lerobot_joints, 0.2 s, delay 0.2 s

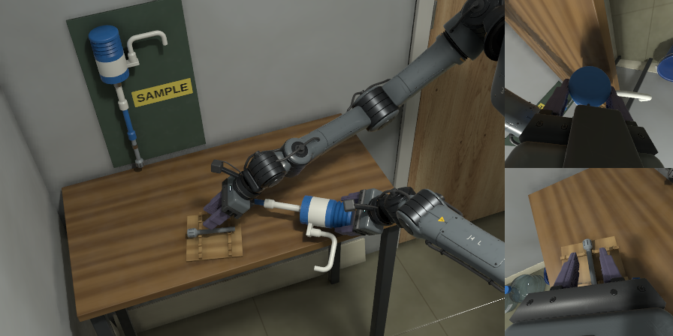R joints 46 8 -34 60 4 -64 -139, 781 -185 854, 69 -19 -70, -27 -96 0, 40. L joints 72 33 -94 110 -31 -22 -57, 476 -64 860, 34 -66 -67, 51 73 -46, 68. Torso joints 348. Base. Camera 902 807 1947, -17 -70 -69, -95 30 -7
{"right_j1.pos": 46.2, "right_j2.pos": 8.1, "right_j3.pos": -33.9, "right_j4.pos": 60.4, "right_j5.pos": 3.7, "right_j6.pos": -63.6, "right_j7.pos": -138.6, "right_grip.pos": 42, "left_j1.pos": 72.0, "left_j2.pos": 33.0, "left_j3.pos": -94.4, "left_j4.pos": 110.2, "left_j5.pos": -30.6, "left_j6.pos": -22.4, "left_j7.pos": -57.5, "left_grip.pos": 72, "t1.pos": 348.3, "forward.pos": 0.0, "left.pos": 0.0, "turn_left.pos": 0.0}

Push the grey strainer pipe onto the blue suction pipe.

{"right_j1.pos": 46.2, "right_j2.pos": 8.0, "right_j3.pos": -34.1, "right_j4.pos": 58.5, "right_j5.pos": 2.9, "right_j6.pos": -60.8, "right_j7.pos": -138.6, "right_grip.pos": 42, "left_j1.pos": 72.0, "left_j2.pos": 33.1, "left_j3.pos": -94.4, "left_j4.pos": 110.3, "left_j5.pos": -30.3, "left_j6.pos": -22.4, "left_j7.pos": -57.7, "left_grip.pos": 62, "t1.pos": 348.3, "forward.pos": 0.0, "left.pos": 0.0, "turn_left.pos": 0.0}
